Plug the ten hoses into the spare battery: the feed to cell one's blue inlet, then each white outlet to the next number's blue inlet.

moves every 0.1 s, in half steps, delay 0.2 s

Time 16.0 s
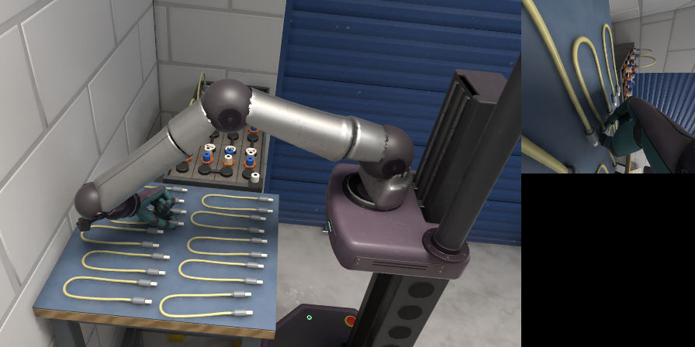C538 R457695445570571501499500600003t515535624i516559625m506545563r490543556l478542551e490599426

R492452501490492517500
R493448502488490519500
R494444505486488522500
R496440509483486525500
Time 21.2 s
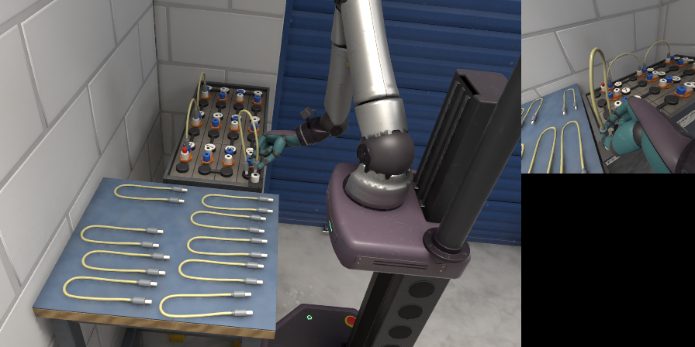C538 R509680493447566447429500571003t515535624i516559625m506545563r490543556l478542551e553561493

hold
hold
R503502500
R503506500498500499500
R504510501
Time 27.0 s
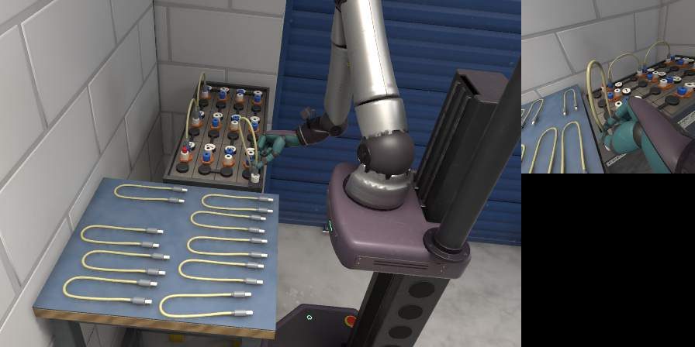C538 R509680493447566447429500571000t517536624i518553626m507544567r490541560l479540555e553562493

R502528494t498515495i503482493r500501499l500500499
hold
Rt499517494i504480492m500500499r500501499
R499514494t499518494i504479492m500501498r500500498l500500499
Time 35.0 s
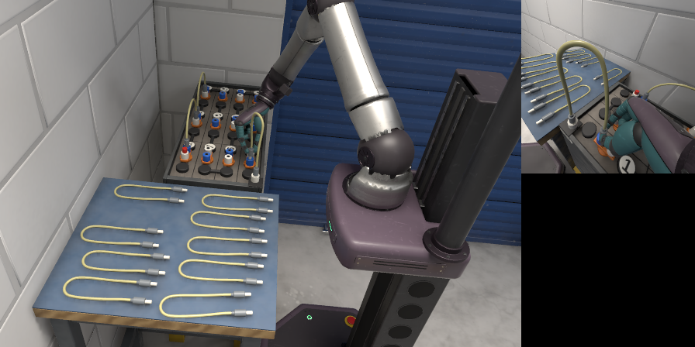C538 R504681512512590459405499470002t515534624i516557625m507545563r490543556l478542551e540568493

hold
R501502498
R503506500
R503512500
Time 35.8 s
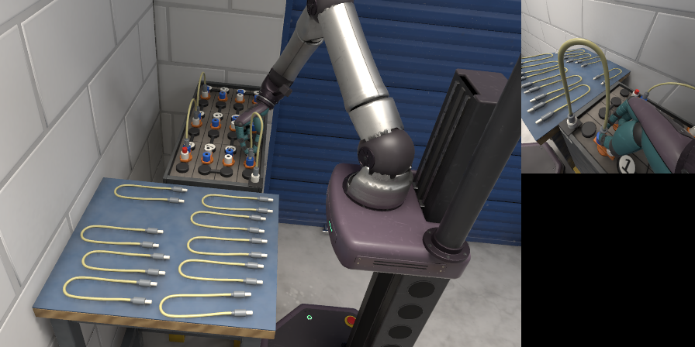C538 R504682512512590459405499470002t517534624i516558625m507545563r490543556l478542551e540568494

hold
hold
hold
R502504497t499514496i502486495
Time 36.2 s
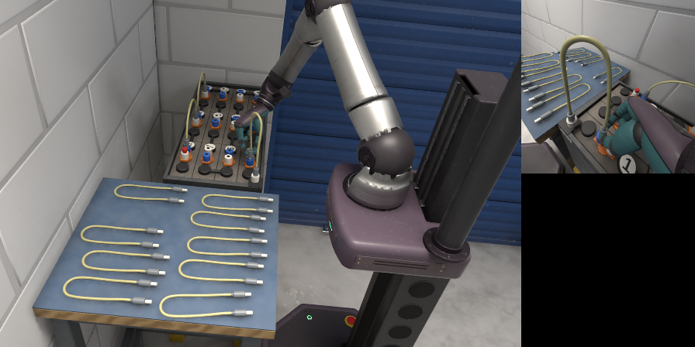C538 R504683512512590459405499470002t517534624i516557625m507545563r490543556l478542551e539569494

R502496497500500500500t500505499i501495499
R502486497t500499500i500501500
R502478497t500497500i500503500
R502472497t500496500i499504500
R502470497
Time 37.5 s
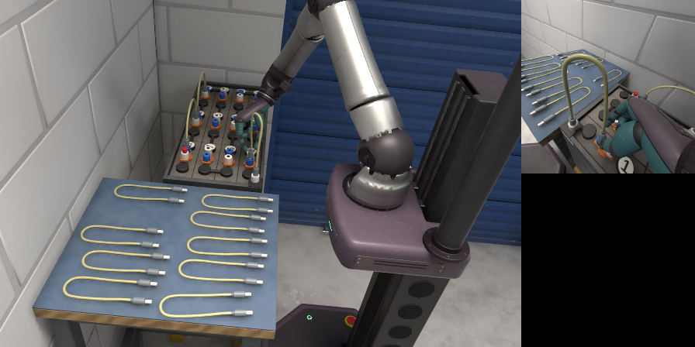C538 R504679512513590459405500470009t516530625i516564626m507543571r490540563l478540556e540566492

R502498497
R502498494t500506500i501493500
Rt500505500i501493500
Rt500505500i501494500
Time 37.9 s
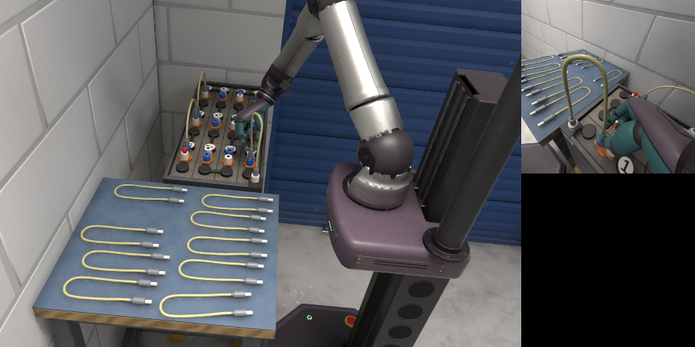C538 R504679512513590459405500470003t515534625i516560626m507543573r490540566l479539559e540566492

Ri501494499
R502500497t501510497i502489496r500500499
R502504497t502518494i503481493m500500497r500500497l500500498
R504510498t502524491i504475490
R504516498m500500497r500500497l501500497
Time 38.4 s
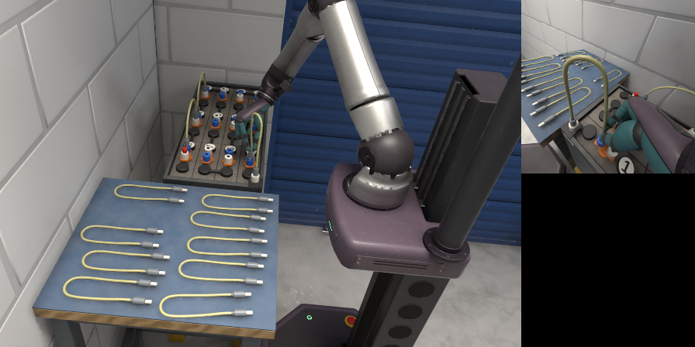C538 R504679511513590459405500470000t515537625i516555626m507544574r490541566l479539559e540566491

R506522499m500500497r500500497
R506528499m500500497l501501497
R506534499m500500497r500500497
R506538499m500500497l500500498
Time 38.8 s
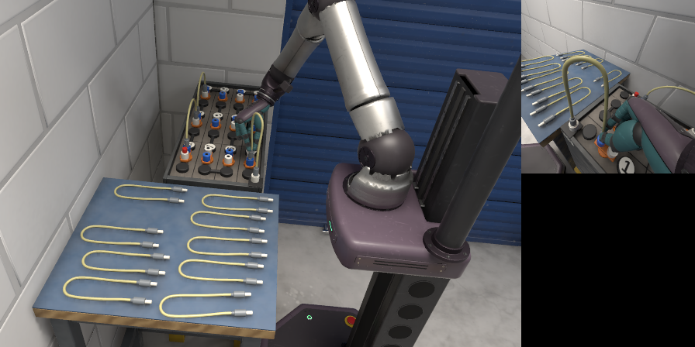C538 R504679511512590459405500470000t515537625i517553626m507544570r490540563l479539557e540566492

R506540499m500500497r500500497l500500498
R505540496
R505536496m500500497r499501497l500501498
R502528497
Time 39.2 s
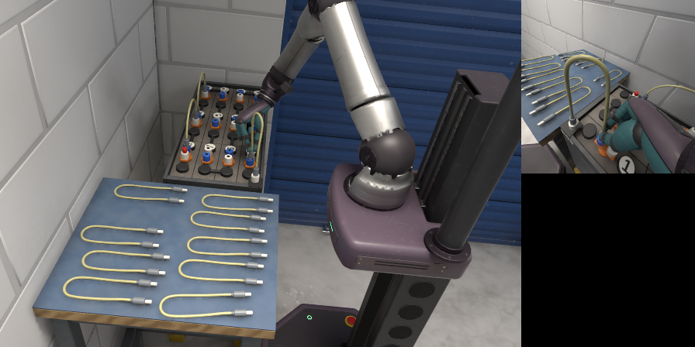C538 R504680512512590458405499470000t516537625i517553626m507544566r491540559l479540554e540567493

R505512496
R502504497m500501499r500501499l500501499
R502500497
R502500497
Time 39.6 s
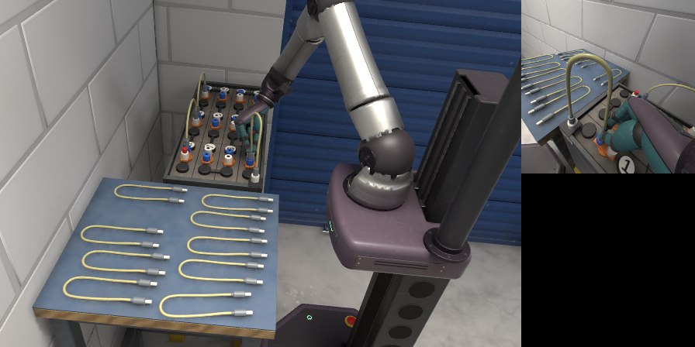C538 R504681512512590458405499470000t516537625i517553626m507544563r490541557l479540552e540568493

R502500497r500502499
hold
hold
R498492506503502500500t502524491
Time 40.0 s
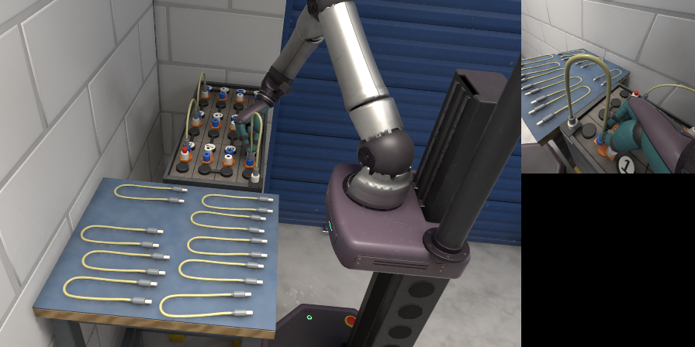C538 R504680512513590459405500470000t515537625i517553626m507545562r490543556l478541551e540567493

R493478512506506499500t501516494i502485494m500500503r500499502l500499501
R484456521510512497500t500502497i499500498m500499506r500499504l501499505
R476432525514516495500t500492499i498511499m499501508r500497508l501497506
R468406519518522493500t500490500i498513499m499500506r500499505l500499506
R466396505518526489500i499512501m500501504e507430408
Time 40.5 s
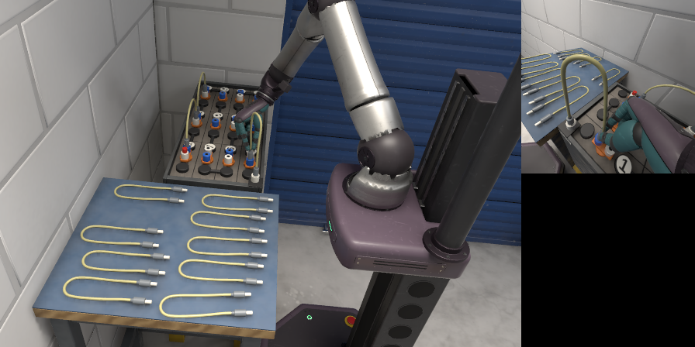C538 R503679513513591460404501472000t515538625i516553626m507544565r490542558l478540552e540566491

R467388487521528486500m500500502r500500502l500500503
R468384473520530483500t500499500i500501500m500500502
R469378459522532481500r500500502
R468376446520534480500m500499501r500500502
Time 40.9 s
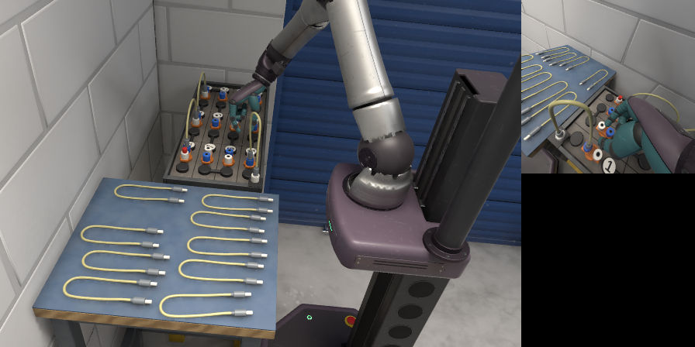C538 R499666516512593466402507483011t515529624i515565625m506545572r490541563l478539558e542556479

R469382439519534482500m500499501
R470394437519534482500r500499501
R467410435519534482500
R464422432519534482500
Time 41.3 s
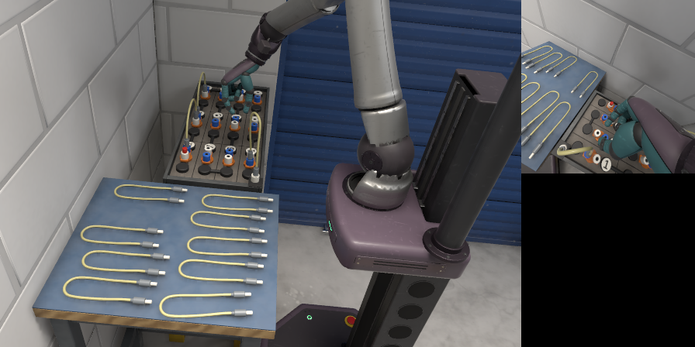C538 R493646509518595475402519503011t515528624i515565625m506544574r490541566l479539560e547545460

R457436427520534480500
R454448422520536480500
R447466417521538478500
R442480414523540480500
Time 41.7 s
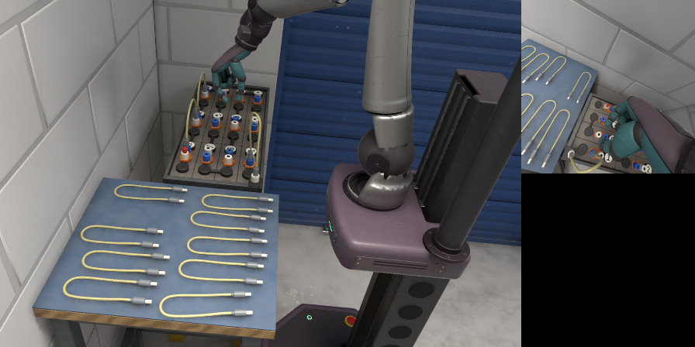C538 R488633499523595481406527522011t515528624i515565625m506544574r490540566l479539560e555540446

R441496415524540481500
R442510418523538483500
R442524421522536484500
R440536420522534484500
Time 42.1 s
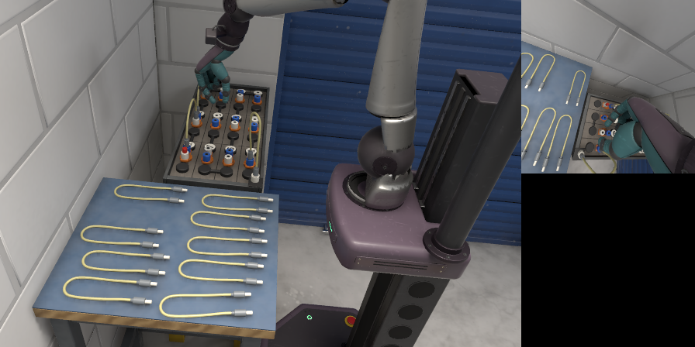C538 R480629487531594487416534543011t515528624i515565625m506544574r490540566l479539560e558539440

R432550411523538483500
R425564400527542481500
R421580390531546479500
R420590384533548480500
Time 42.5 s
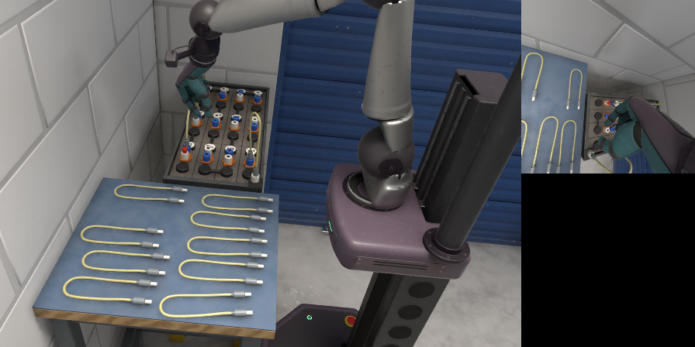C538 R472633476536593491427534559011t515528624i515565625m506544574r490540566l479539560e549541436

R426596386533548483500
R436598392532546484500
R449598401528540486500
R458596410526536489500
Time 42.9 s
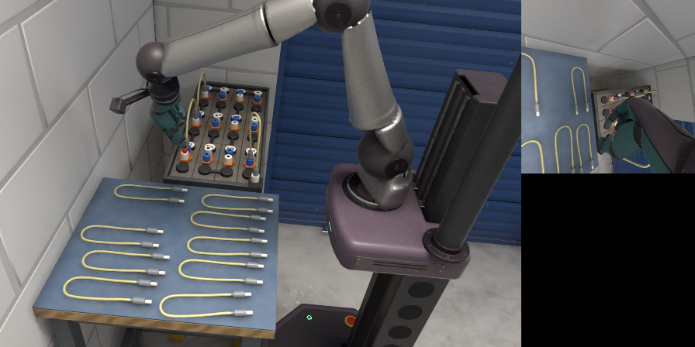C538 R460644460545589496447531579011t515528624i515565625m506544574r490540566l479539560e529551426

R466598416524534491500
R472600421523532493500
R476598429522528494500
R480592437519526494500
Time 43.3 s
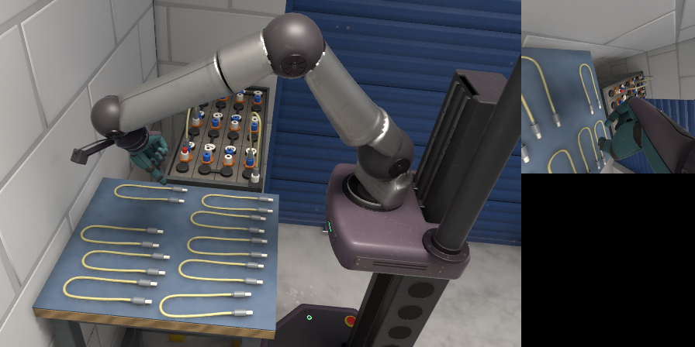C538 R452659445551586499468521592011t515528624i515565625m506544574r490540566l479539560e513566414

R481584446517522498500
R485578454516520499500
R487572460513516500500
R490566467513514500500
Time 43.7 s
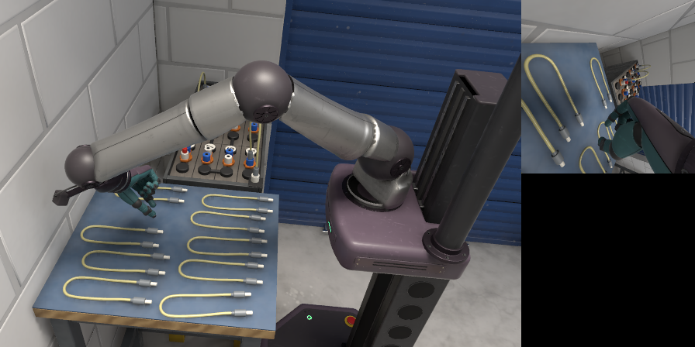C538 R447675433554584501484509598011t515528624i515565625m506544574r490540566l479539560e503583406

R493556477510510500500
R495544484507508500500
R497528490
hold
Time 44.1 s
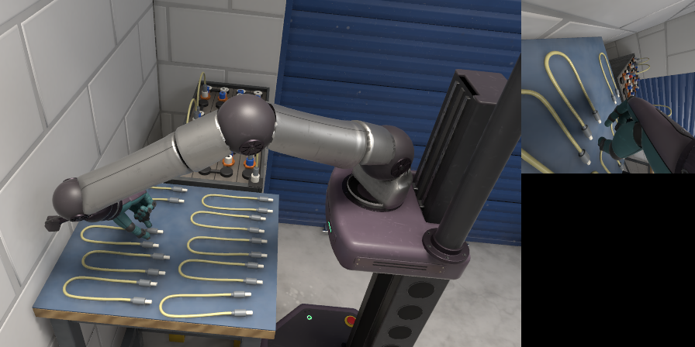C538 R445686427555584503492502600011t515528624i515565625m506544574r490540566l479539560e498595402

hold
hold
hold
hold
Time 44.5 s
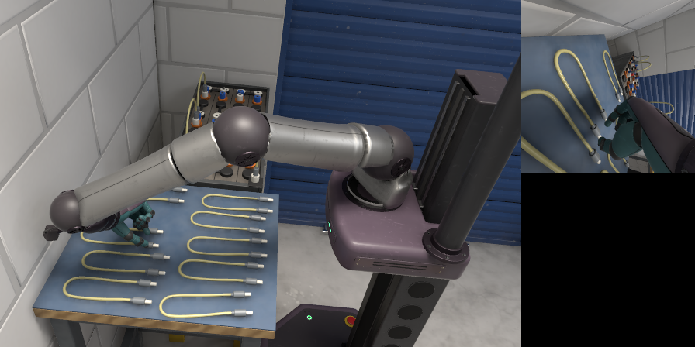C538 R445689426555584503494500600011t515528624i515565625m506544574r490540566l479539560e497599402

hold
R502498504
R504498505
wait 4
R502506501
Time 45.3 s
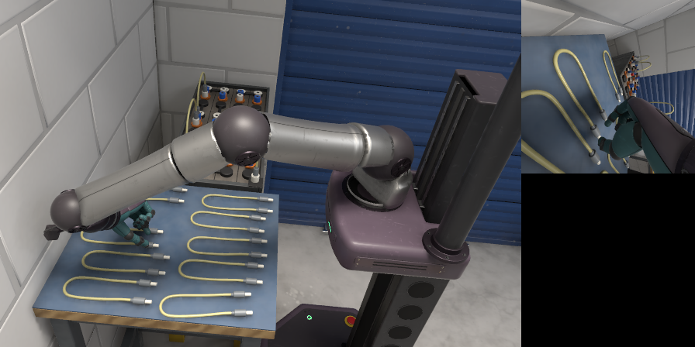C538 R445689426555584503494500600011t515528624i515565625m506544574r490540566l479539560e497599402

R502512501
R502520501
R503524502
R503524502
R503520502
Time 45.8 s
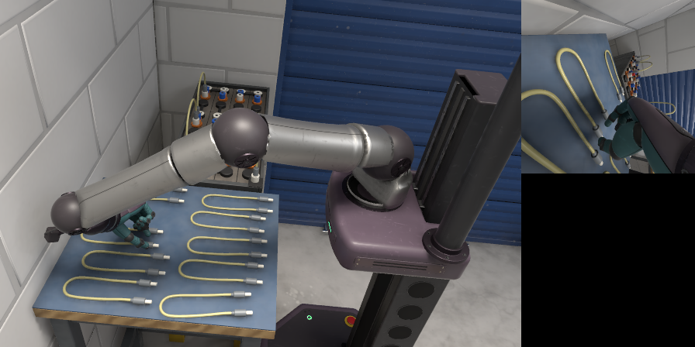C538 R445691426555584503494500600011t515528624i515565625m506544574r490540566l479539560e497600402

R502514501
hold
hold
hold
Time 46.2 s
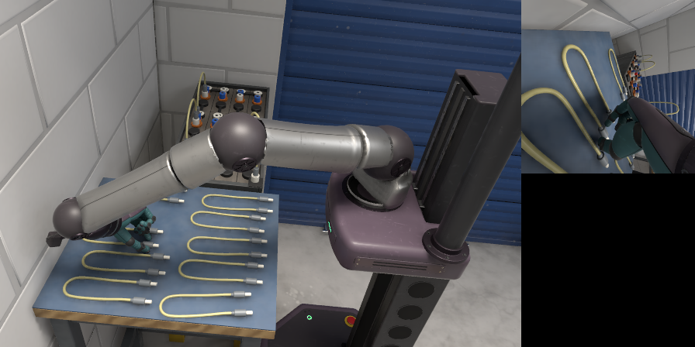C538 R445695426555584503494500600011t515528624i515565625m506544574r490540566l479539560e496602402

hold
Rt500505500i500496500
hold
Rt500505500
Rt500505500i500496500
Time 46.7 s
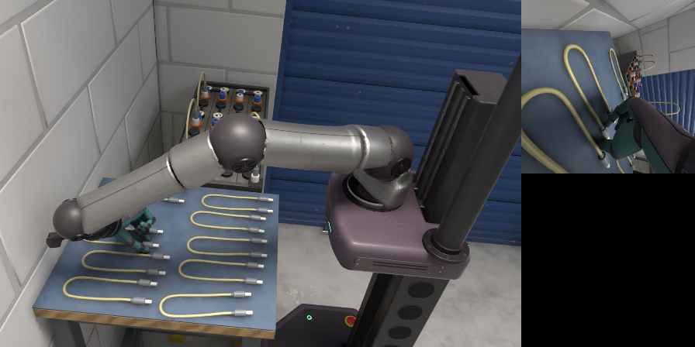C538 R445695426555584503494500600008t515530624i515563625m506544574r490540566l479539560e496603402

Ri500496500
Rt500501500i500499500
Rt501506498i501494498m500500499r500500499l500500499
Rt502512496i502489496m500500497r500500497l501500497
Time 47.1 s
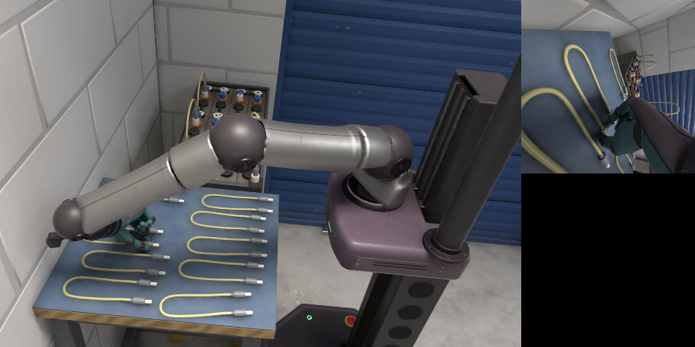C538 R445695426555584503494500600003t515534625i515561626m506544574r490540566l479539560e496603402

Rt502513495i502488495
Rt501508498i501493498m500500497r500500497l501501497
Rt501506498i501495498m500500497r500500497l501500497
Ri501495499m500500497r500500497
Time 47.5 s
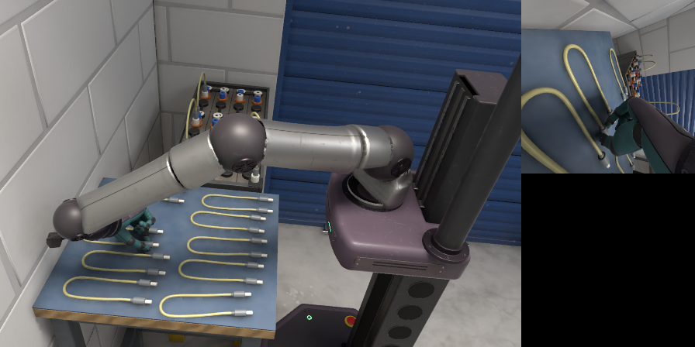C538 R445695426555584503494500600002t515535624i516560625m506544572r490540563l479539557e496603402

Rm500500497r500500497l500500498
Rm500500497l500501498
hold
Rm500500497r499501499l500501499
